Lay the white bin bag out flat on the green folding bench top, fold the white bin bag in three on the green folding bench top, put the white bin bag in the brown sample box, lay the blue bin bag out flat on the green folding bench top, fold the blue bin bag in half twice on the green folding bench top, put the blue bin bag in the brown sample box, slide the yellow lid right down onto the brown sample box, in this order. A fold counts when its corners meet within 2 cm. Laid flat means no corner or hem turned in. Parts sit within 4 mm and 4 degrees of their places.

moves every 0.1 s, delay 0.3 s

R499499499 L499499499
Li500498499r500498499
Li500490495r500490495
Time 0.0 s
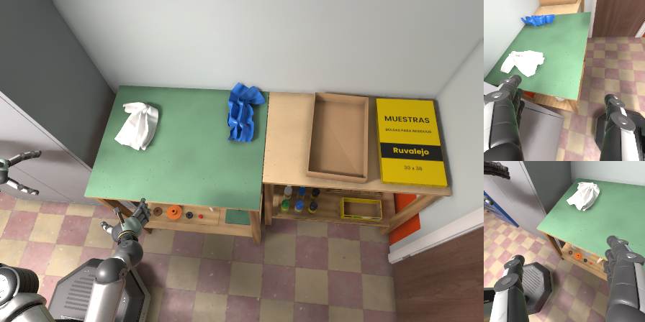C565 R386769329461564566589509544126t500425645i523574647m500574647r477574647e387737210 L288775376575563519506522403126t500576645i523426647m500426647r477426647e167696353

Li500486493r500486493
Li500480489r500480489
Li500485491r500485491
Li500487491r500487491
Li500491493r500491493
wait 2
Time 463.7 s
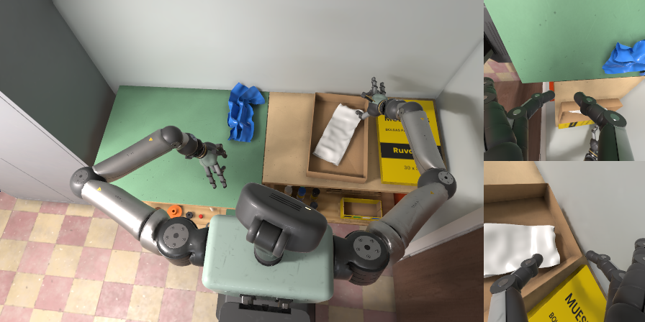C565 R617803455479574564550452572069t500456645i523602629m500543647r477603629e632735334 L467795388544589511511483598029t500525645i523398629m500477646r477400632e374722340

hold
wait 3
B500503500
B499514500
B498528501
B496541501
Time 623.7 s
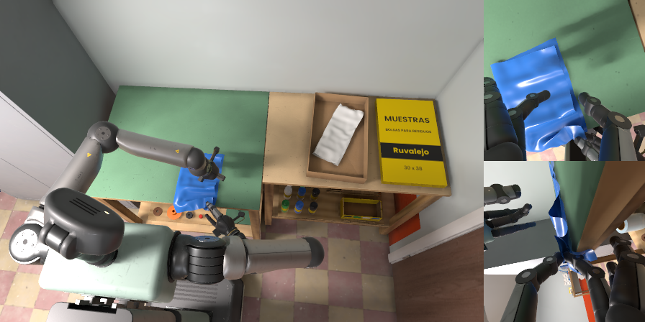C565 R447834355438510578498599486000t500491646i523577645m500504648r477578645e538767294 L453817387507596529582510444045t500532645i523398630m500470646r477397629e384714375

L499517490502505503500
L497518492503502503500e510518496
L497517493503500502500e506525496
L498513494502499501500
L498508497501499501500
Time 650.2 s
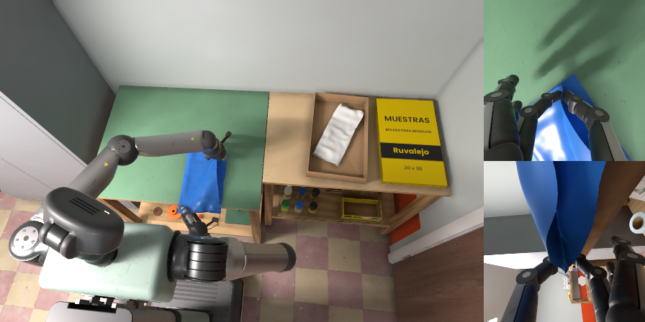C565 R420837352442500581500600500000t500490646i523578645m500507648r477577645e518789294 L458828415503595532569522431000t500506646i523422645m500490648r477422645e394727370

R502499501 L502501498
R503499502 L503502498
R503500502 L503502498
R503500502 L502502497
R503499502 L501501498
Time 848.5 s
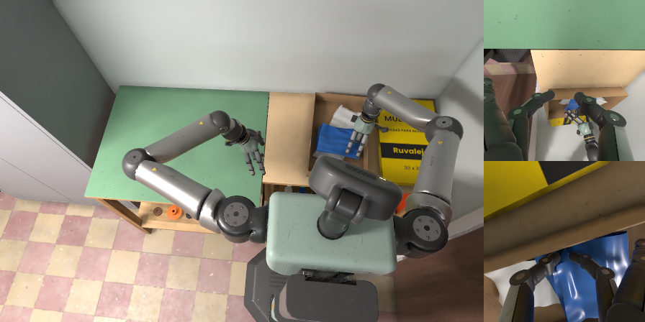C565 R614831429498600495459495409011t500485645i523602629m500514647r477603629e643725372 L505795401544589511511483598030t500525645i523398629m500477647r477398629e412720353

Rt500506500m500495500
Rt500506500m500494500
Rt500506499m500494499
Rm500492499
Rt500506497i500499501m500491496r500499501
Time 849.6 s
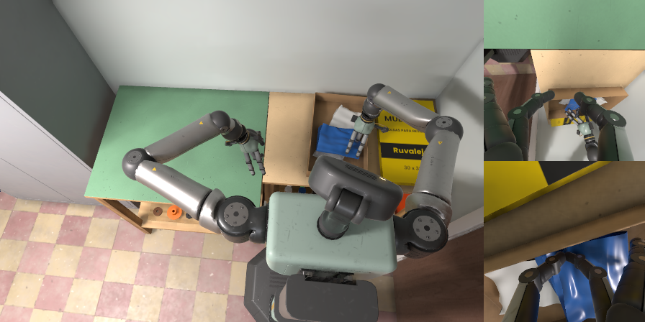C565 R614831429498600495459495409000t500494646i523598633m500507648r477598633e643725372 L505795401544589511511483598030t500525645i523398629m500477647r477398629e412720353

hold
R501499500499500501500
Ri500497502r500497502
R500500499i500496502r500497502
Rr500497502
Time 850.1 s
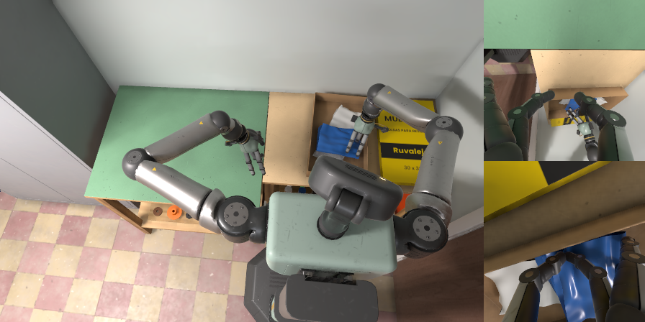C565 R614831429498600495459494409000t500494646i523589640m500507648r477589640e643725372 L505795401544589511511483598030t500525645i523398629m500477647r477398629e412720353

Rr500499501
Ri500496502
Ri500496502r500501499
Ri500496502r500502499
Ri500497501
Ri500497501r500499500
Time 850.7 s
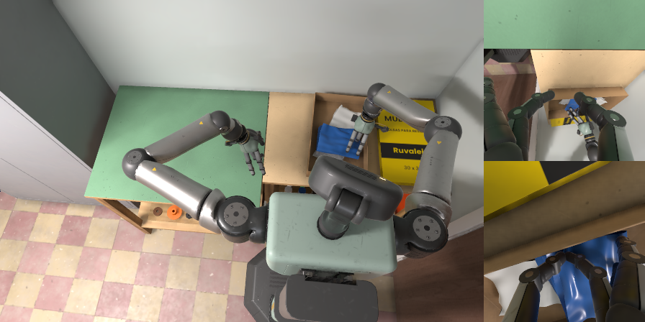C565 R614831430497600494459493409000t500494646i523583643m500507648r477587642e643726373 L505795401544589511511483598030t500525645i523398629m500477647r477398629e412720353

Rr500499500
Ri500498501r500499500
Rr500496502
Rr500495503
Rr500495503
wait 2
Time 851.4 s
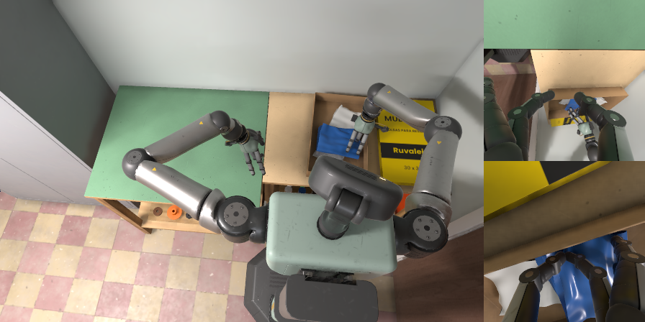C565 R614831430497600494459493409000t500494646i523578645m500507648r477586641e643726373 L505795401544589511511483598030t500525645i523398629m500477647r477398629e412720353

hold
R501499499
R501497500498500501500
R502495501497500501500
R502495502497500502500
R502495502496500502500
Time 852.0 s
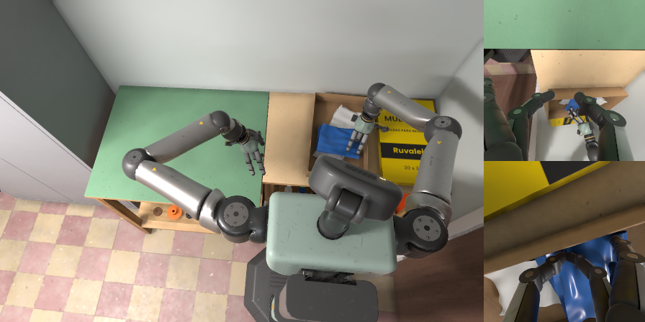C565 R614831430497600493459493409000t500494646i523577645m500507648r477581644e643726373 L505795401544589511511483598030t500525645i523398629m500477647r477398629e412720353

R502495502496500501500
R502494502497500501500
hold
hold
hold
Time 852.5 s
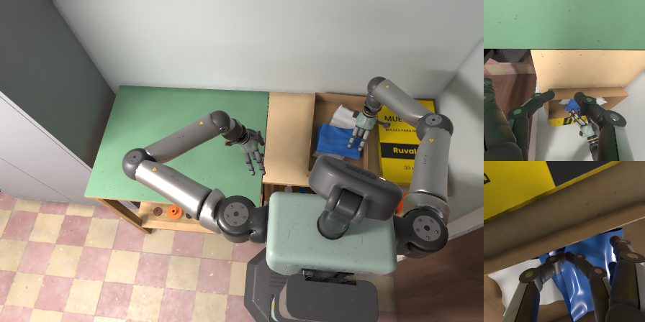C565 R615829432494599487459486410000t500494646i523577645m500507648r477581644e637725375 L505795401544589511511483598030t500525645i523398629m500477647r477398629e412720353

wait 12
R501499499
R501498501499499501500
R501498502499498501500
R501498504499497501500
R503498505498497500500
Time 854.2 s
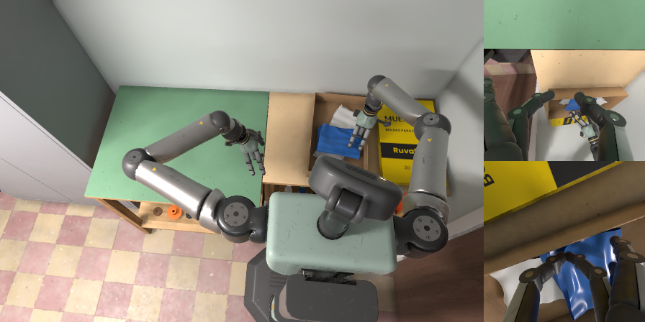C565 R616828432494599486460484410000t500494646i523577645m500507648r477581644e636725376 L505795401544589511511483598030t500525645i523398629m500477647r477398629e412720353

R502498506498496500500
R501499506499496501500
R501499506499497501500
R502501505499497500500
R501500505500496500500e474511503
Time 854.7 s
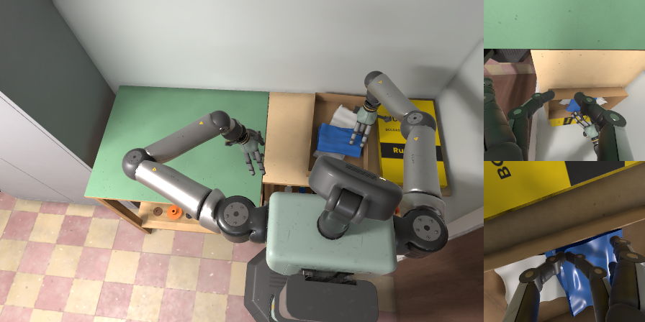C565 R616828436494598482466481408000t500494646i523577645m500507648r477581644e627727379 L505795401544589511511483598030t500525645i523398629m500477647r477398629e412720353

R500500504500497500500e481508502
R501500503500498500500
R501500501500498500500
R501500500
hold
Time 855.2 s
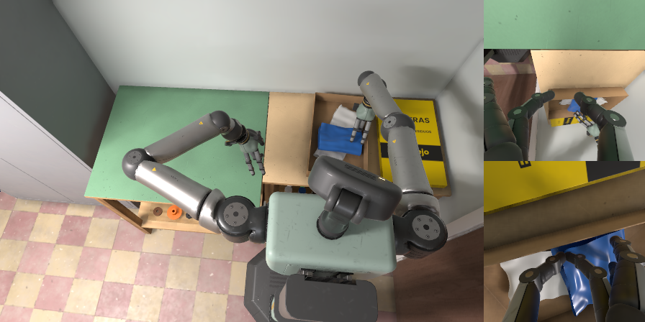C565 R616828440494598480471479407000t500494646i523577645m500507648r477581644e613732381 L505795401544589511511483598030t500525645i523398629m500477647r477398629e412721353

hold
hold
hold
hold
R501499496
hold
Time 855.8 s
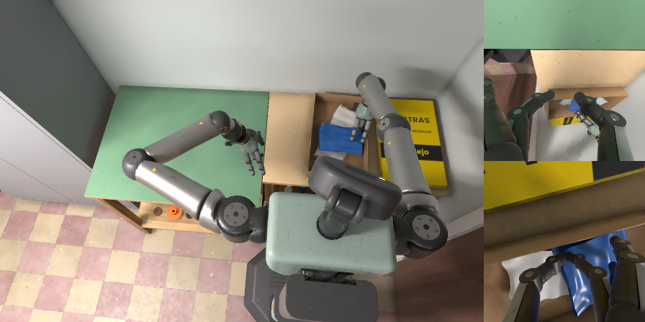C565 R616828441494598480472479406000t500494646i523577645m500507648r477581644e611733381 L505795401544589511511483598030t500525645i523398629m500477647r477398629e412721353

R501498496
hold
hold
hold
hold
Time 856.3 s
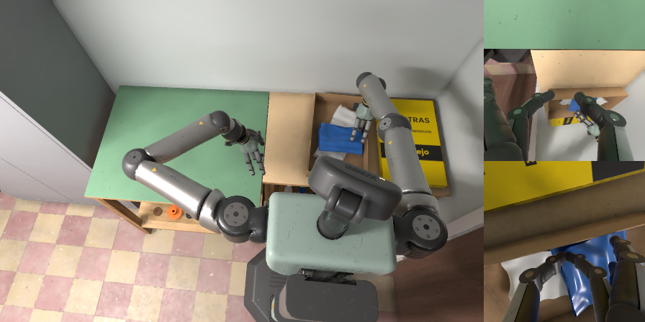C565 R617828441494598480472479406000t500494646i523577645m500507648r477581644e611733381 L505795401544589511511483598030t500525645i523398629m500477647r477398629e412721353

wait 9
R501500499501501500500
R501500501502501501500
R501500501503501501500
R502499501503502501500
R502499501503502501500
R501499501503502501500
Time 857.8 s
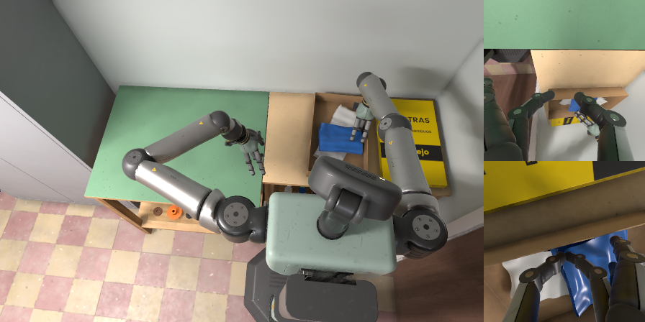C565 R617829441494598481472480406000t500494646i523577645m500507648r477581644e612733381 L505795401544589511511483598030t500525645i523398629m500477647r477398629e412721353

R501499499
hold
hold
hold
hold
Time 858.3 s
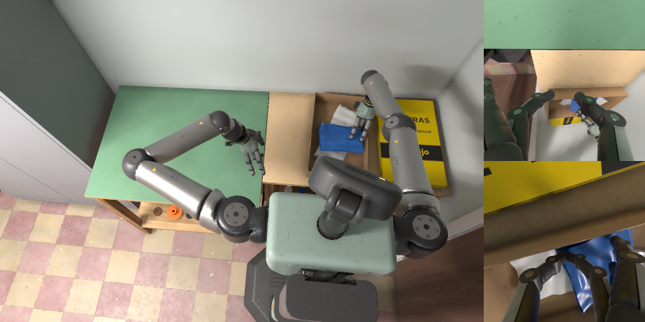C565 R617829443492599486469484406000t500494646i523577645m500507648r477581644e615733381 L505795401544589511511483598030t500525645i523398629m500477647r477398629e412721353

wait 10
R500500497501500499500
R500501497
R501503497502500498500
R501504498503499497500t500509496
R501504498502499497500t500503497i500507497m500492495r500506497
R501502499502500497500t500492499i500516491m500504498r500512493
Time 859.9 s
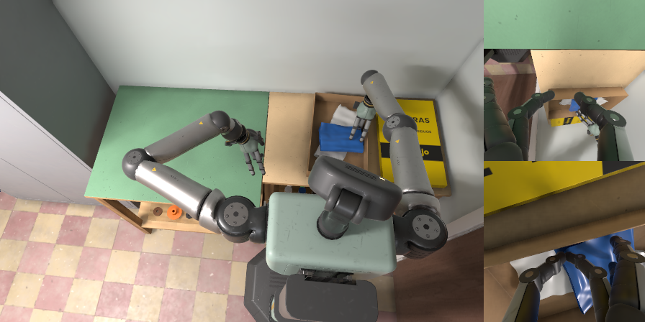C565 R617829443493599487469485406000t500495646i523577645m500507648r477581644e615732381 L505795401544589511511483598030t500525645i523398629m500477647r477398629e412721353

R500501499503500498500t500485499i500523485m500512499r500519487
R501499499503499498500t500484499i500517488m500513499
R502499499503499498500t500488500i500511491
R501499500503500498500t500494500m500505500r500505496
R502499500502500498500
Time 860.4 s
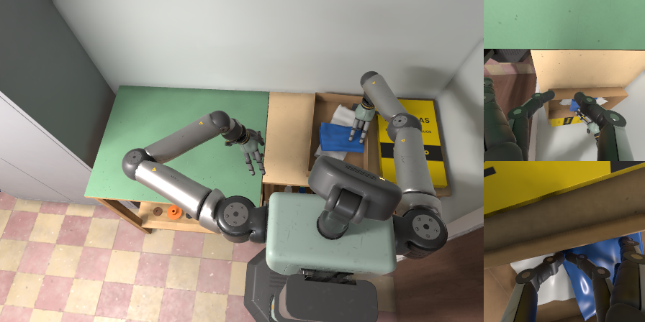C565 R617831444498600491469491405004t500489645i523591638m500511646r477592638e620731380 L505795401544589511511483598030t500525645i523398629m500477647r477398629e412721353

R501498500502499498500r500502498
R501499501503499498500
R502499502503500498500r500502498
R503500503503500498500
R503500503503500498500r500503497
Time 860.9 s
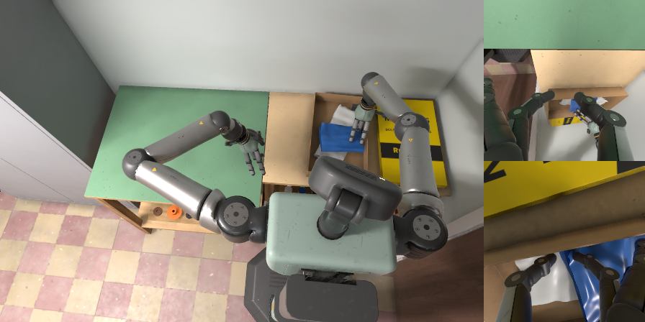C565 R618831445502600495470496405024t500478645i523602629m500520646r477601631e624730379 L505795401544589511511483598030t500525645i523398629m500477647r477398629e412721353

R503502502502500499500
R502502501501500499500
R501503499
R501503498501500500500
R501502498
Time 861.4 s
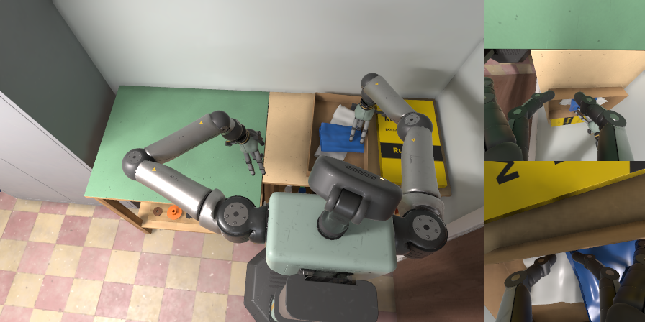C565 R619832448505600501470503405025t500478645i523602629m500520646r477601631e625729379 L505795401544589511511483598030t500525645i523398629m500477647r477398629e412721353

R501501498
Rm500500501
hold
hold
hold
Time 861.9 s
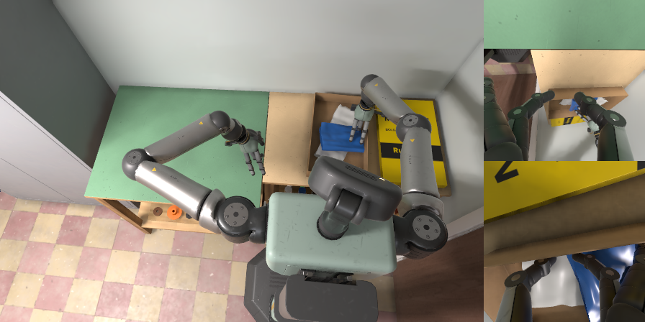C565 R619833448506600502470503405024t500478645i523602629m500520646r477600631e624730379 L505795401544589511511483598030t500525645i523398629m500477647r477398629e412721353

hold
Rm500501501
hold
hold
hold
hold
hold
Rm500502501
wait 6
Rm500503501
R501499498
R501496498
R501492498
R500487499m500500501
R499483499501499502500t500498500m500501500
R497477501501498505500t500497500m500501499
R496473504502498508500
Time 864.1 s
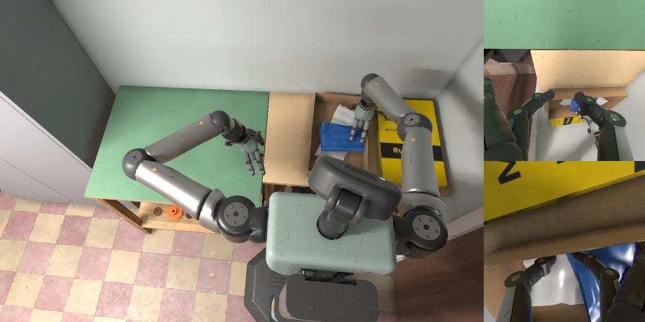C565 R619832448506600502470503405026t500478645i523602629m500522647r477600631e625729379 L505795401544589511511483598030t500525645i523398629m500477647r477398629e412721353

R493469507503497511500
R492466508504496514500
R492467508504496514500
R493472508503496512500
R494478506503497510500
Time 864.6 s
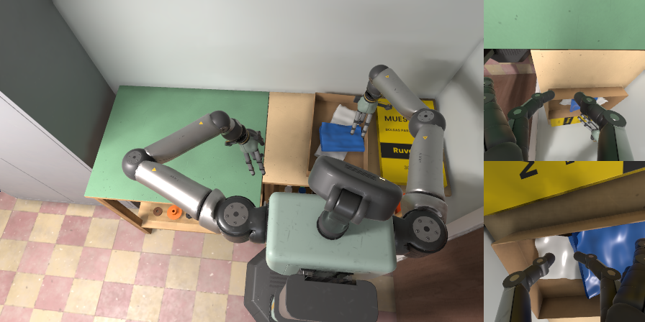C565 R617819451495600505473503404029t500476645i523602629m500523647r477600631e632722377 L505795401544589511511483598030t500525645i523398629m500477647r477398629e412721353

R496486503502498506500
R499494500501499503500
hold
hold
hold
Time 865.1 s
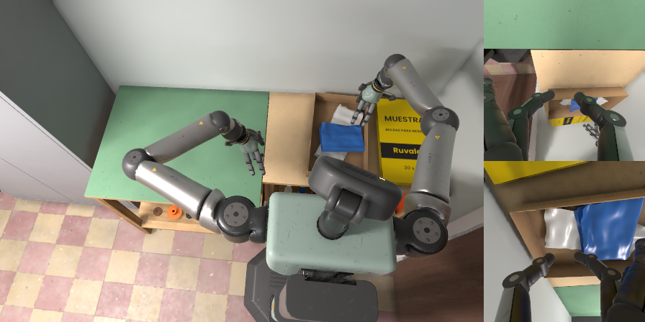C565 R613806456475596509479504402030t500475645i523602629m500523646r477600631e637717375 L505795401544589511511483598030t500525645i523398629m500477647r477398629e412721353

hold
hold
R500500498
hold
hold
R500499499
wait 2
R501501496499500498500
